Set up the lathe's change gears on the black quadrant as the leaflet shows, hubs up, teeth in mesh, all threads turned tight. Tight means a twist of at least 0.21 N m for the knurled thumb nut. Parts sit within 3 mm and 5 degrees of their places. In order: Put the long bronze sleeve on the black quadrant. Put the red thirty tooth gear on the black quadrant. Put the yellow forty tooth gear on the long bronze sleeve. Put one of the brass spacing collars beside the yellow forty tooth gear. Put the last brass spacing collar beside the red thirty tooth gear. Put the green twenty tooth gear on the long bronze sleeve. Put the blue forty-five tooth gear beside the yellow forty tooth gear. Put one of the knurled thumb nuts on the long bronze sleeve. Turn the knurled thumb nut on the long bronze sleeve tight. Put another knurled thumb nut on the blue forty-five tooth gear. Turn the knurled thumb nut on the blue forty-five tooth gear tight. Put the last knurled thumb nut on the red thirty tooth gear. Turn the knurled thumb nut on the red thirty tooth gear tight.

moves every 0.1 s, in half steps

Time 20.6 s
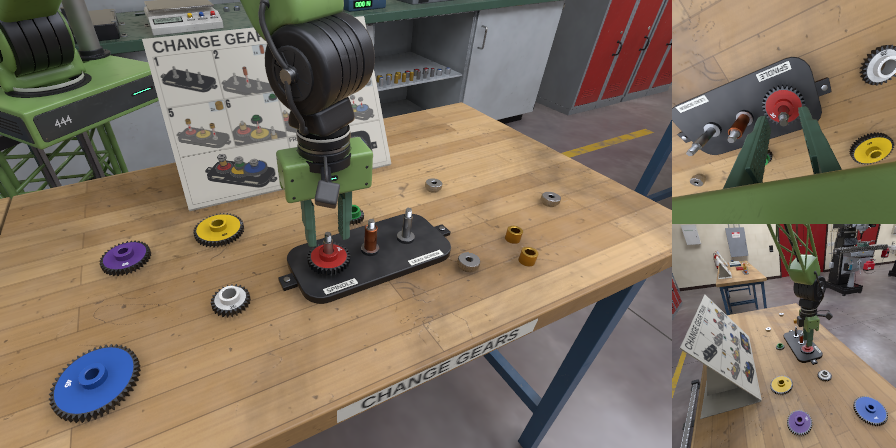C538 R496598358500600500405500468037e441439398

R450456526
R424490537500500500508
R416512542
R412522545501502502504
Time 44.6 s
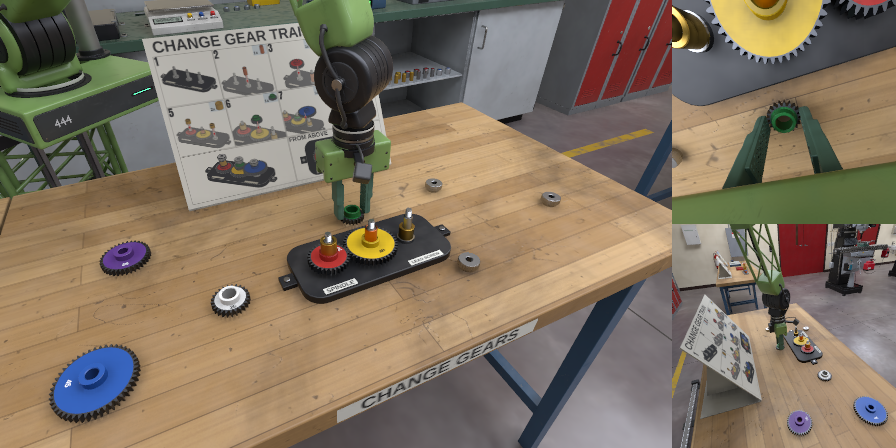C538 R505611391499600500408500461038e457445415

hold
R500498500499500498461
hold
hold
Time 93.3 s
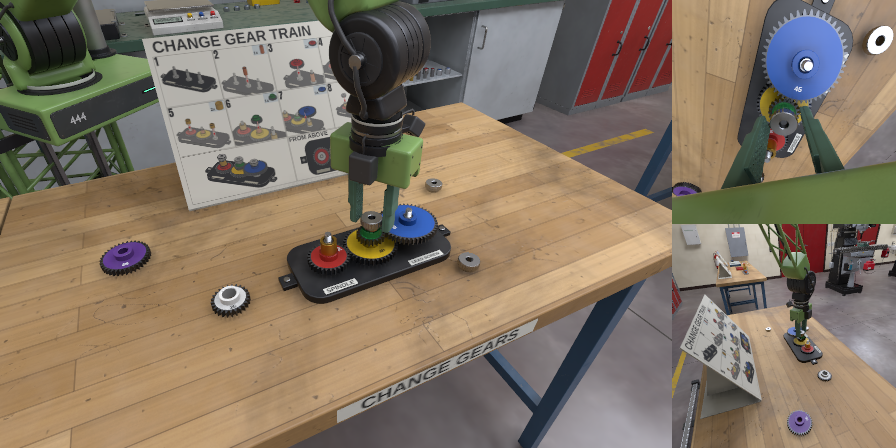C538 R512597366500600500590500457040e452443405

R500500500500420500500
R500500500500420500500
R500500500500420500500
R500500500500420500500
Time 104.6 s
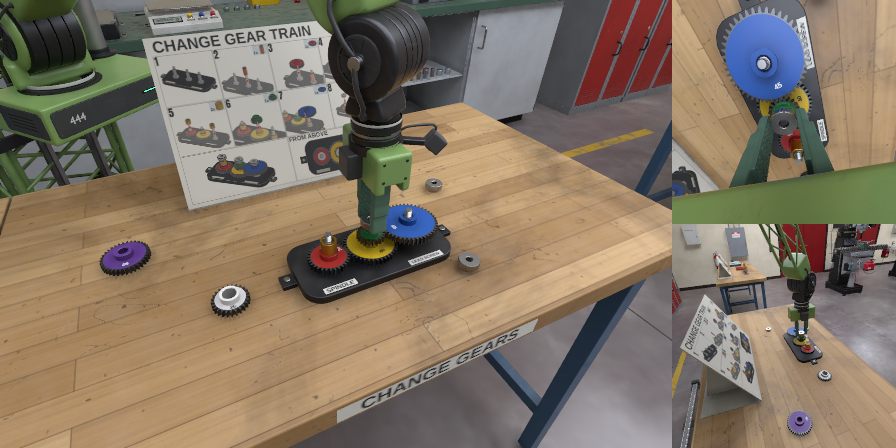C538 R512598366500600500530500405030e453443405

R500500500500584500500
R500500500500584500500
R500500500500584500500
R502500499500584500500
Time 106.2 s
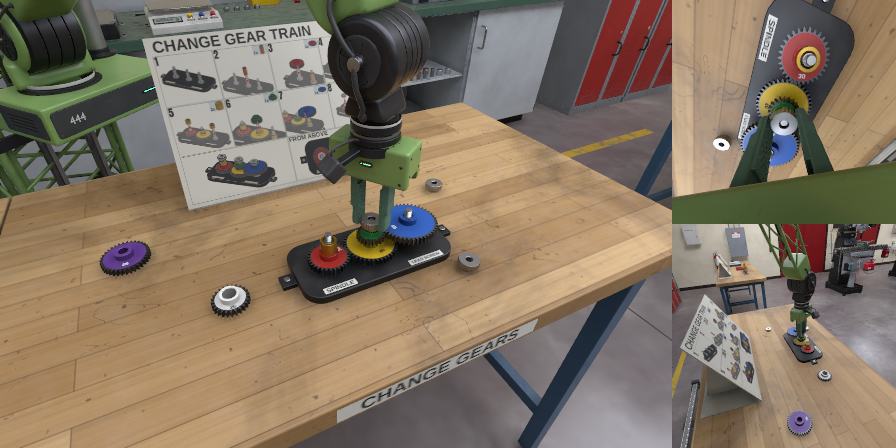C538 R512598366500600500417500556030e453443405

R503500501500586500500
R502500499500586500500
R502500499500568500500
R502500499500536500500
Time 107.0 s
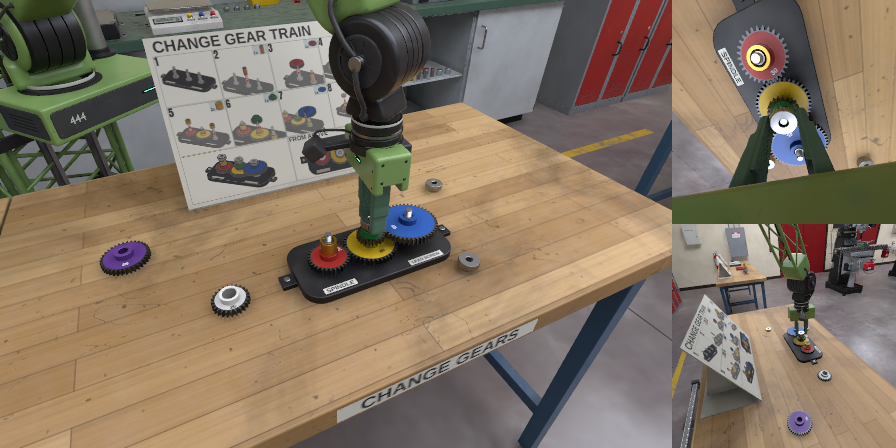C538 R512598366500600500474500597031e453443405

R500500500500566500500
R500500500500536500500
hold
hold
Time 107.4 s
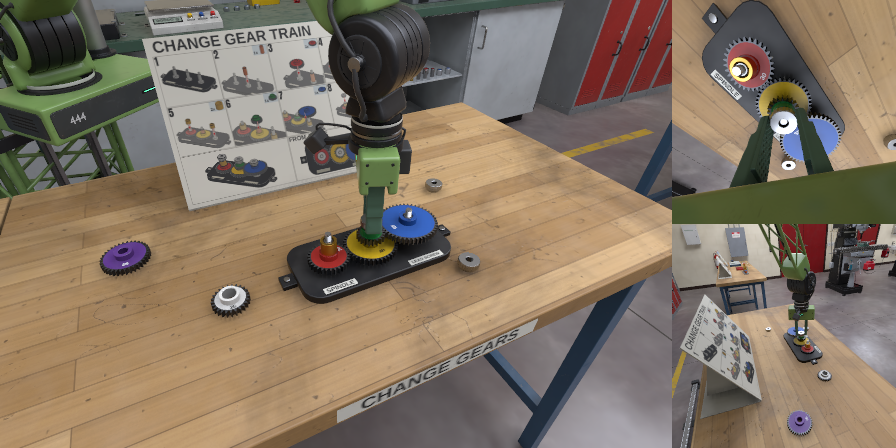C538 R512598366500600500498500600029e453443405

R500500500500500500510
hold
hold
hold
R500498500
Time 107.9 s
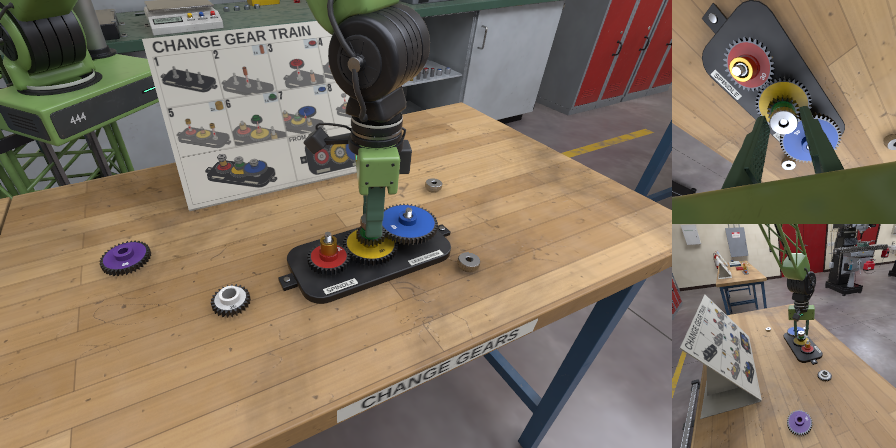C538 R512598366500600500498500600039e453443405

R500480500
R502458503500498500500
R514460522500482500500
R530478545500462500503
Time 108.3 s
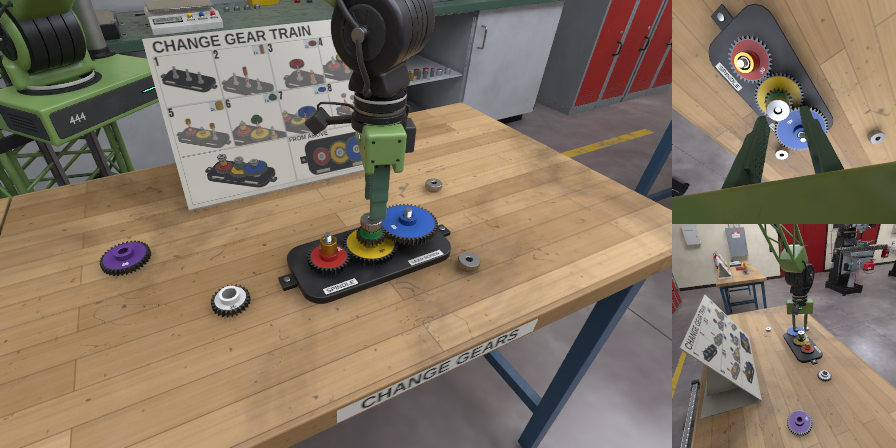C538 R514591369500600500488500599039e451439408

R540496558500442500500
R543502563500428500508
R544510564500422500500
R548518567500420500506
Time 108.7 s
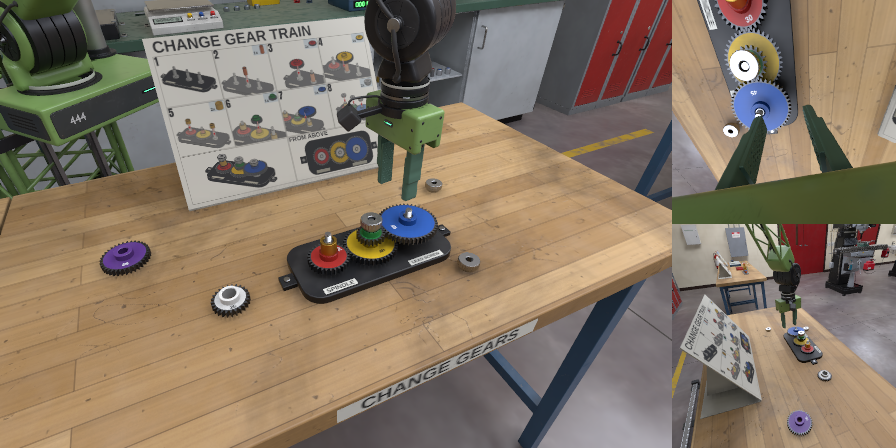C538 R524592382500600500439500580050e456440416

R546520568500420500500
R545520566500420500500
R545520566500420500500
R546518568500420500500
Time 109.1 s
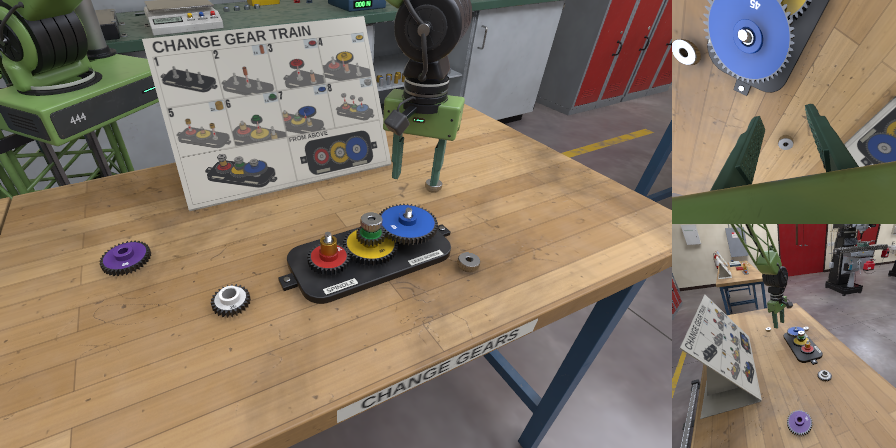C538 R533596397500600500405500531053e464444425

R545520566500422500500
R543522563500422500500
R539522556500420500500
R535522549500422500500
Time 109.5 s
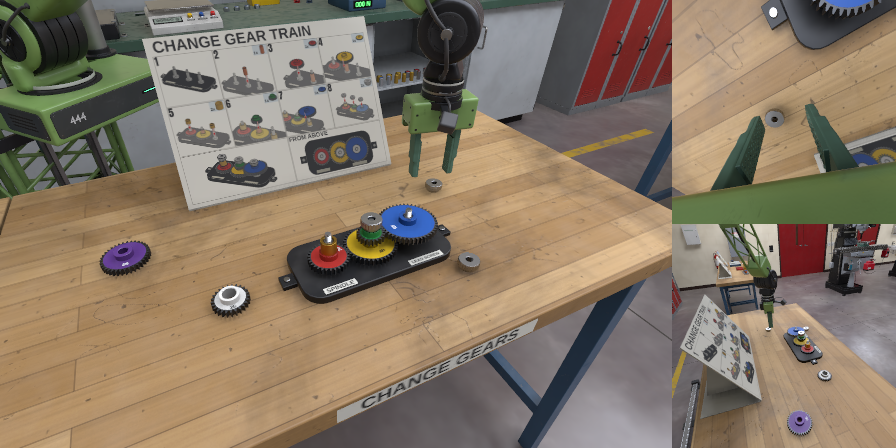C538 R542601409500600500404500473053e471448433

R525522536500432500500
R517520525502448499500
R510510513502470499500
R503504505500488500500
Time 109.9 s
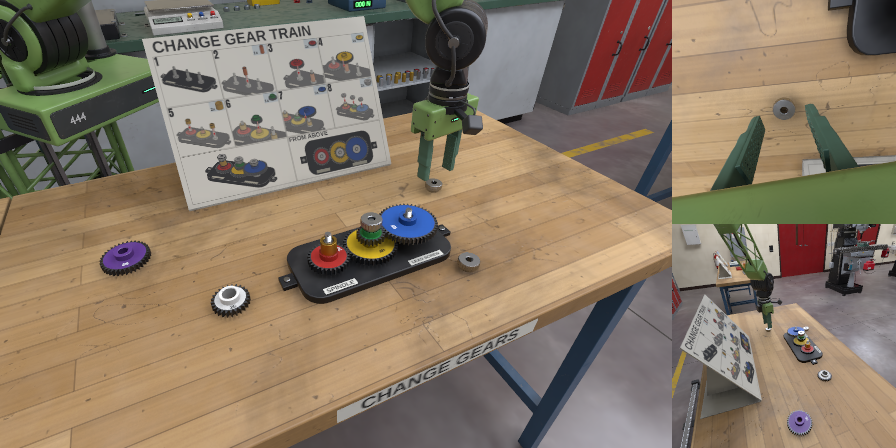C538 R545604414500600500417500444053e475452436

hold
hold
R499512498500502500491
R499526498500502500488
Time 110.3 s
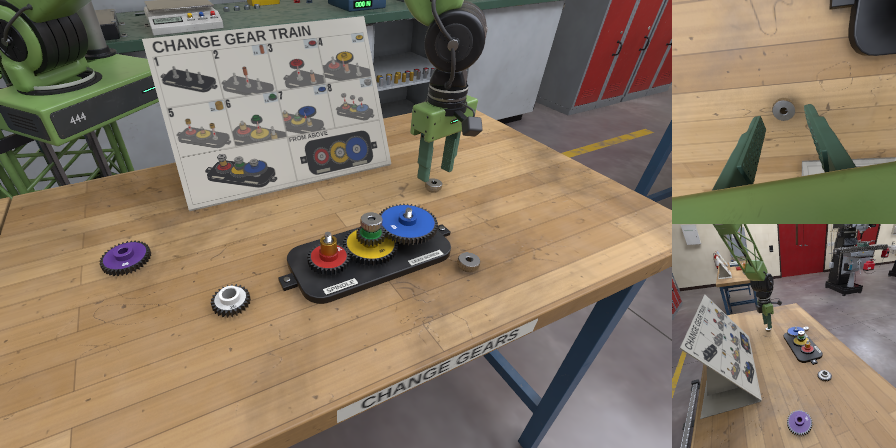C538 R545605414500600500418500443051e475452436

R500534500
R500532500
R500524500
R500516500
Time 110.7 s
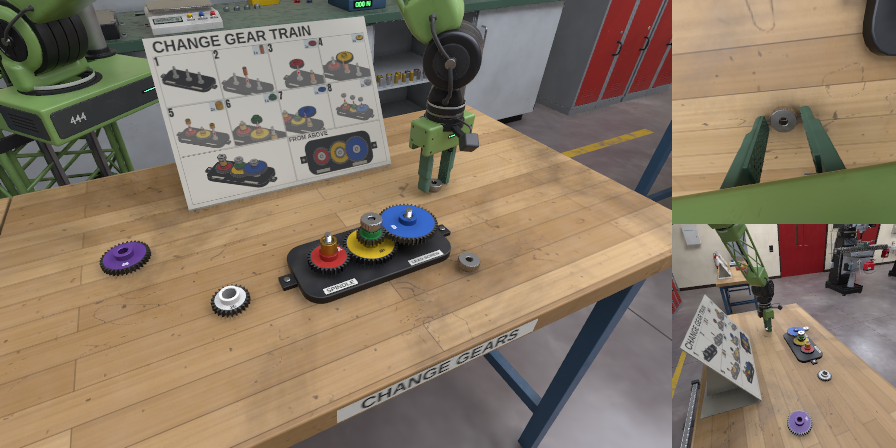C538 R545612414500600500417500444041e478457435

R500508500
hold
R500502500500500500460
R500500500500500500460
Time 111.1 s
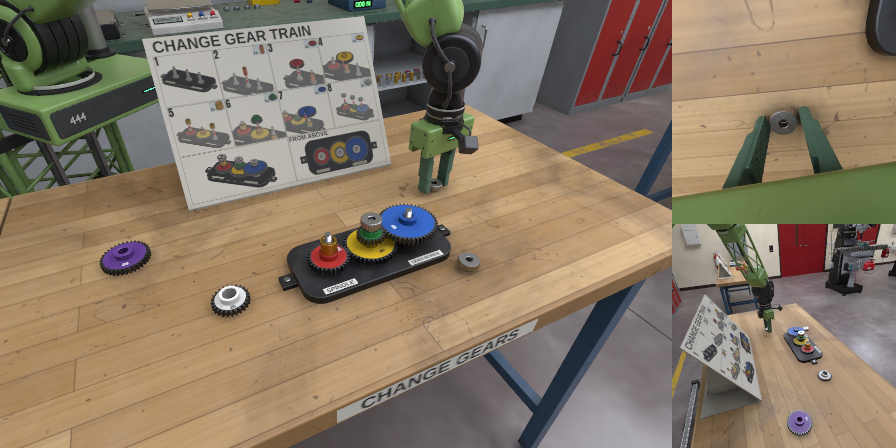C538 R545613414500600500417500444038e478457435

R500500500500500500461
hold
hold
hold
R500486500
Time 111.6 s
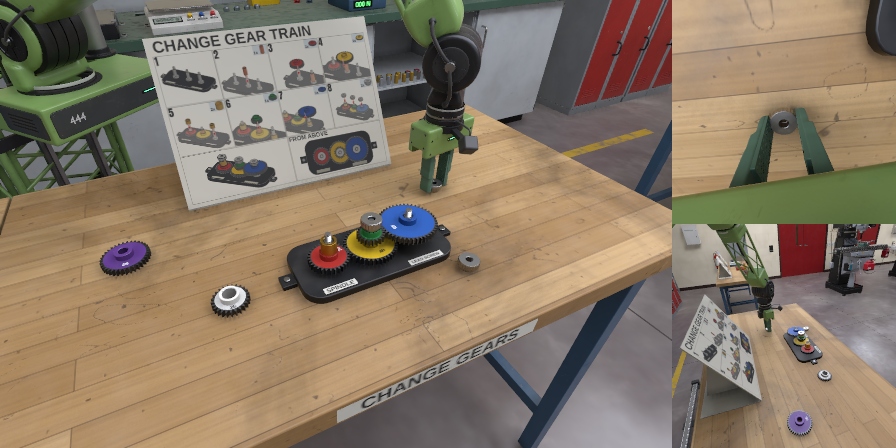C538 R545613414500600500417500444030e478457435

R499468498500496500500
R495448489500482500500
R489438474500464500500
R476444449500446500500
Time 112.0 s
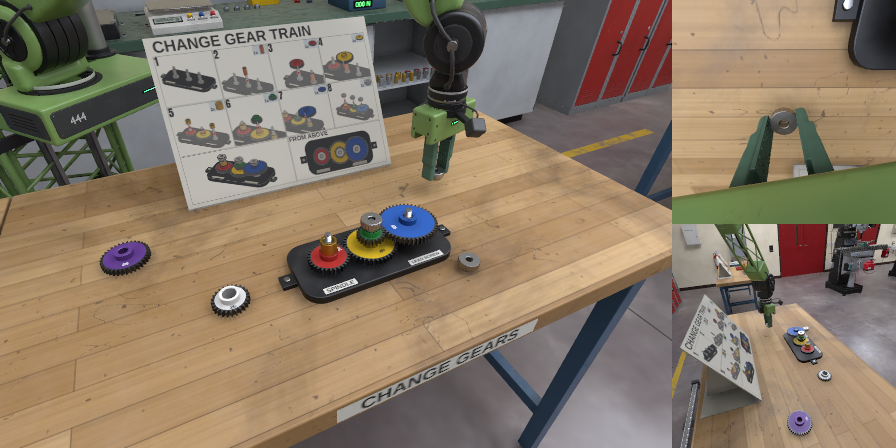C538 R545605412500600500423500436030e474451435

R465460428500434500500
R463472417501432502500
R463476417501432502500
R461476418500432500500
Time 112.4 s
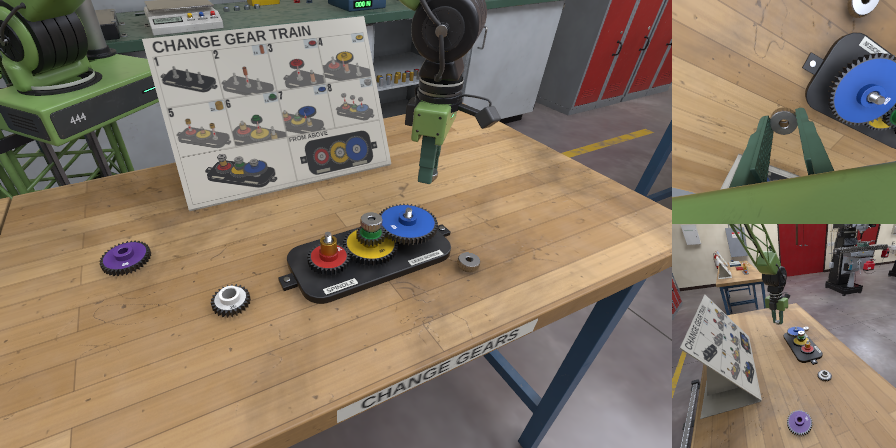C538 R537596395500600501467501406030e466446425

R460476416499432498500
R462480420498430501500
R466486425498430501500
R473498441500438500500
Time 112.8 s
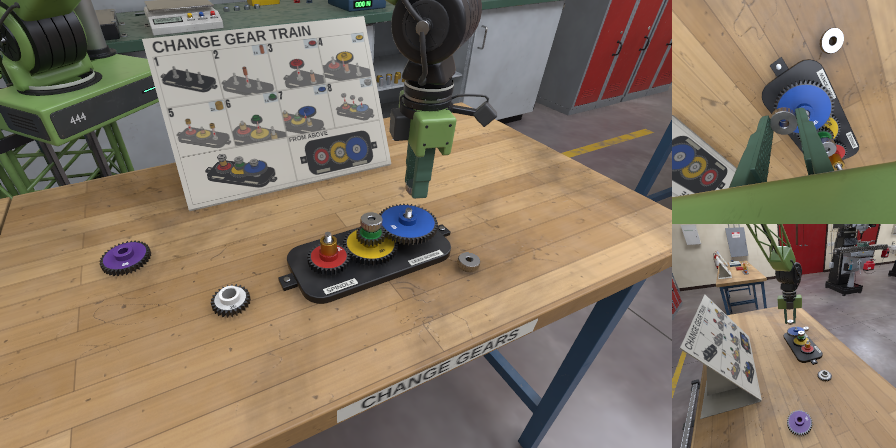C538 R529592378500600500518500402030e459444415

R480504460500450500500
R493508481498470501500
R498504492498488501500
hold
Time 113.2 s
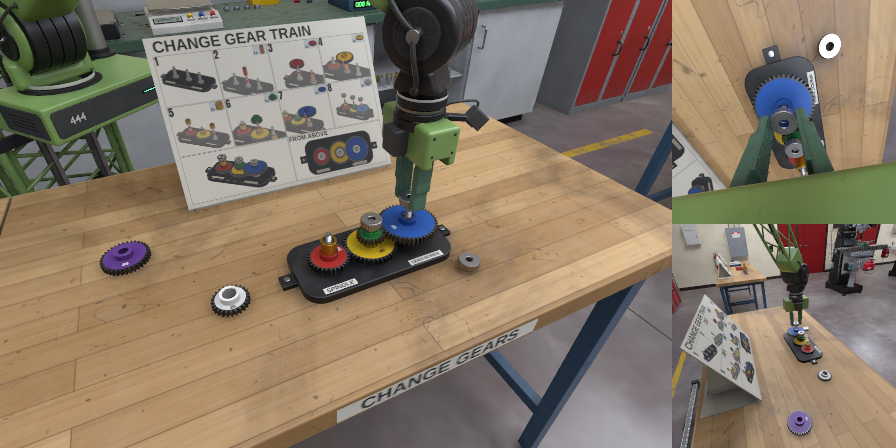C538 R526593372500600500541500409030e458445411

hold
R501506502500486500500
R501512502500474500500
R500514500500472500500
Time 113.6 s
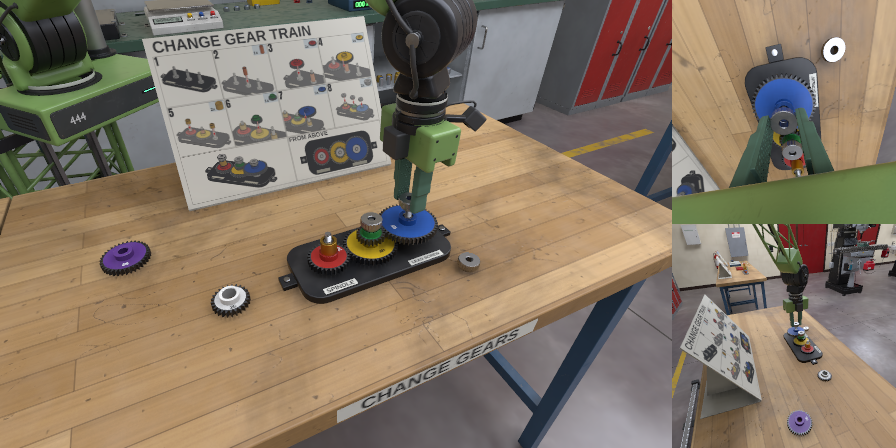C538 R526594372499600500550500413030e459446411

R500512500500476500500
R500510500
R500508500500496500500
hold
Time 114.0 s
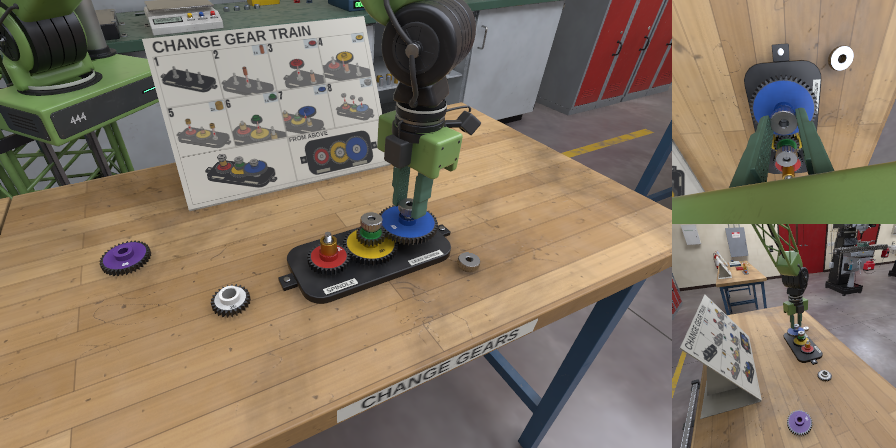C538 R526596372500600500559500419030e460447411

hold
R498502501500534500500
R498502501500568500500
R498502501500580500500
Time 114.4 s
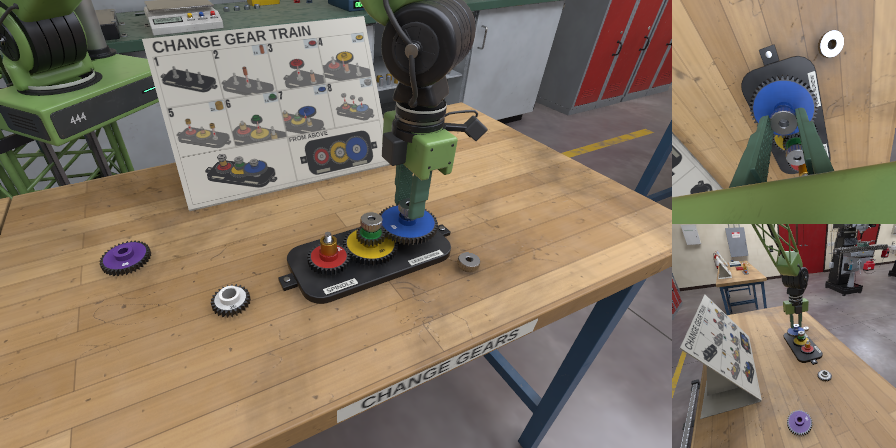C538 R526596372500600500532500405030e460447411

R500502500500582500500
R500502500500582500500
R500502500500582500500
R500502500500584500500
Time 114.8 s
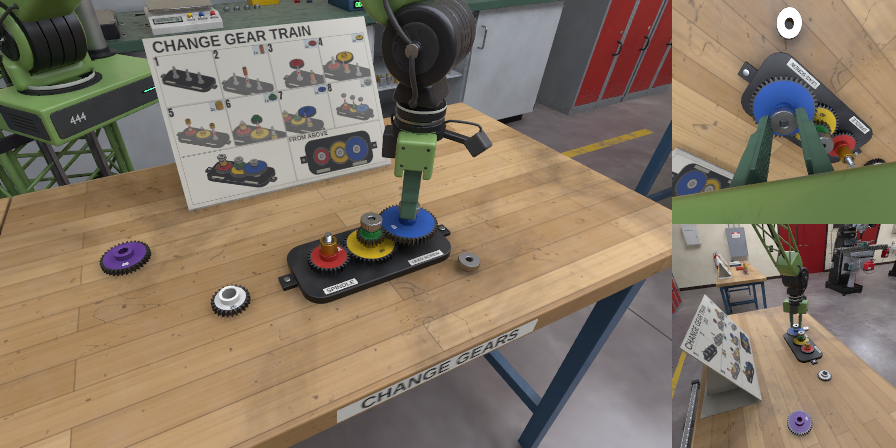C538 R526596372500600500480500402030e460447411

R500502500500584500500
R500502500500582500500
R500502500500582500500
R500502500499582498500
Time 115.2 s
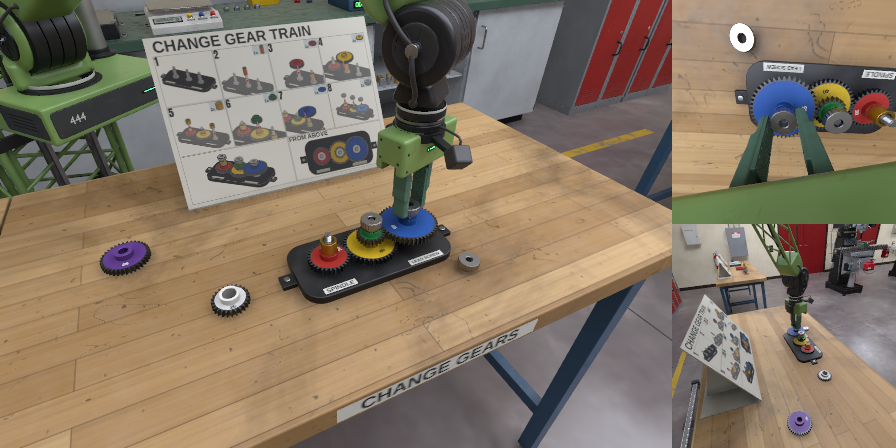C538 R526596373500600500422500438030e460447411

R500502500499582498500
R500502500500580500500
R500502500500580500500
R500502500500582500500
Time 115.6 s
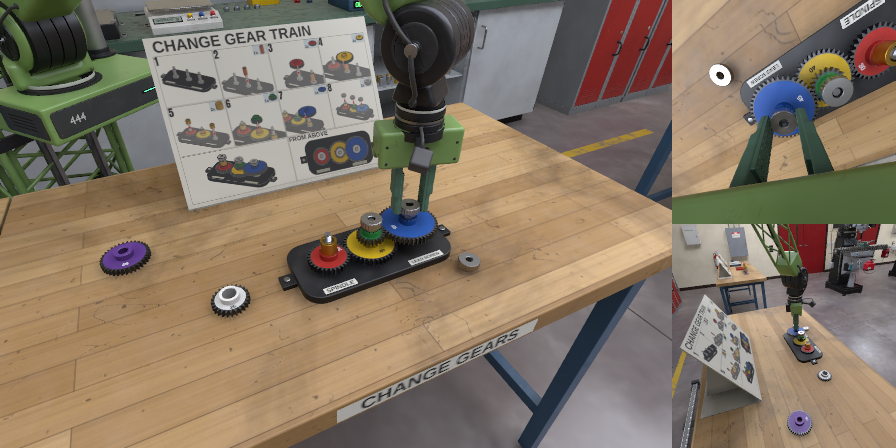C538 R527596373500600500400500493030e460447411

R500500500502582499500
R499500498502582499500
R499500498500582500500
R499500498500580500500
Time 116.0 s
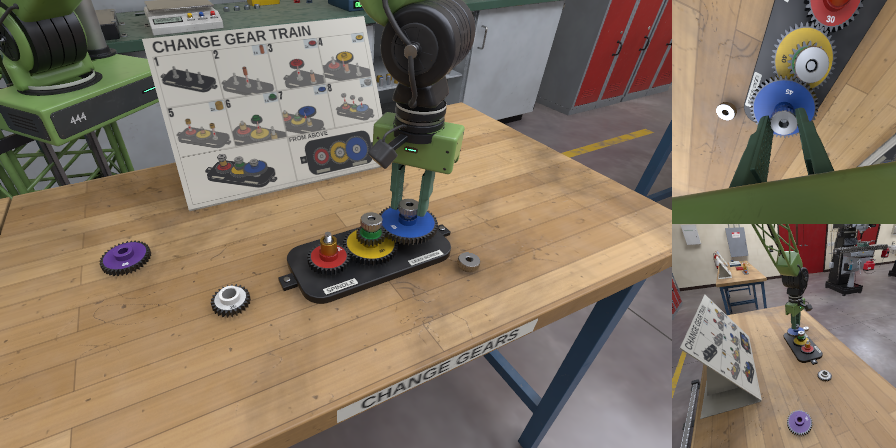C538 R527597373500600500414500552030e460447411

R500500500500580500500
R500500500500582500500
R500500500500582500500
R497500499500582500500
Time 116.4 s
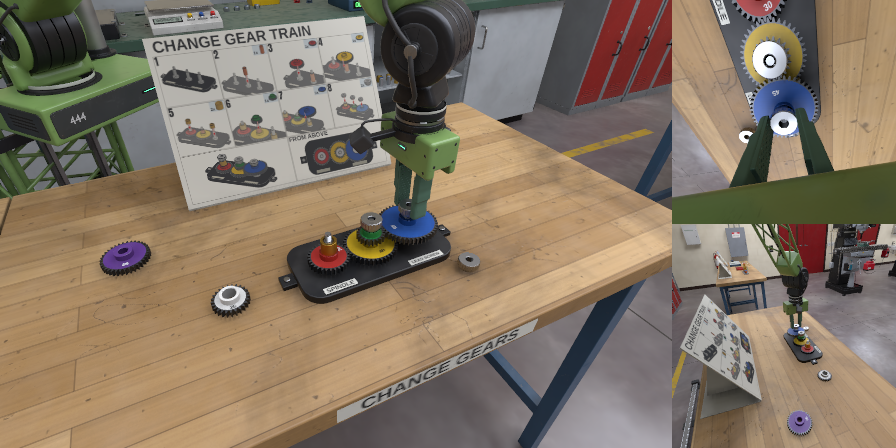C538 R527597373500600500459500591030e460447411

R497500499500580500500
R498500501500580500500
R498500501501582502500
R498500501501576502510
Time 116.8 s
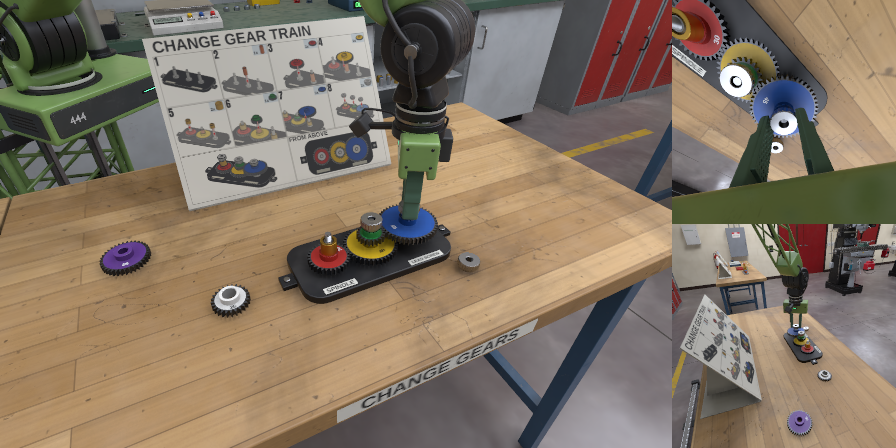C538 R527597372500600500518500598030e460447411

R498500501500548500500
hold
hold
hold
hold
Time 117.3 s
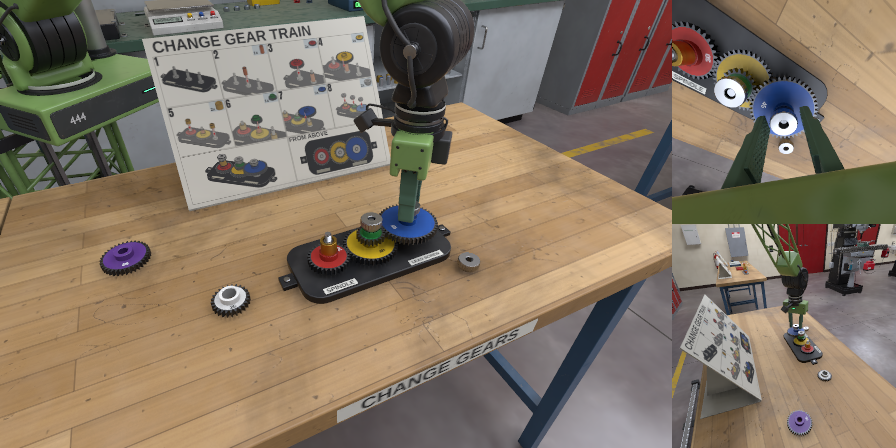C538 R526597373500600500531500595040e460447411

R500500500500466500500
R500500500500434500500
R500500500500420500500
R500500500500420500500
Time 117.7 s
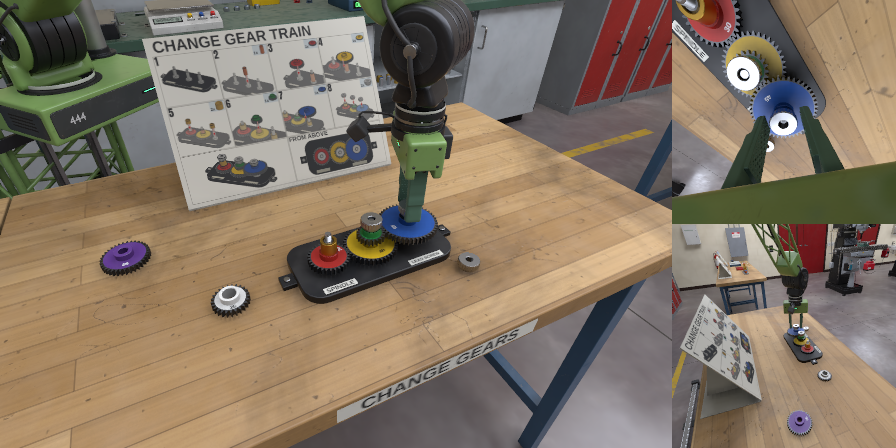C538 R526597373500600500493500600040e460447411

R500500500500420500500
R500500500500418500500
R500500500500418500500
R500500500500420500500
